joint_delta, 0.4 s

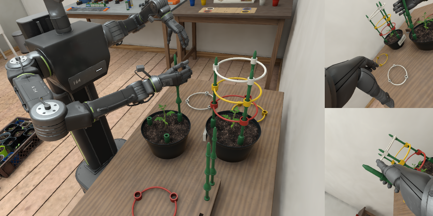R joints 82 19 -98 101 132 28 50, 495 186 360, -17 96 23, 98 18 -5, 0, tips 54 81 67, 18 55 81, 4 56 85, -10 53 80, -26 47 69. L joints -66 58 96 139 90 -81 17, 296 417 312, 0 0 -100, -100 0 0, 81, tips 13 10 103, 18 -89 104, 3 -90 105, -11 -90 102, -24 -88 86. Torso joints 647. Base. Camera 943 -407 737, -55 56 -62, 77 63 -11

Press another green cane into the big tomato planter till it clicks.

R464550554444375416600500t501499500i500500500m500500500r500500500l500500500 L500500499501499501501500 B500500500
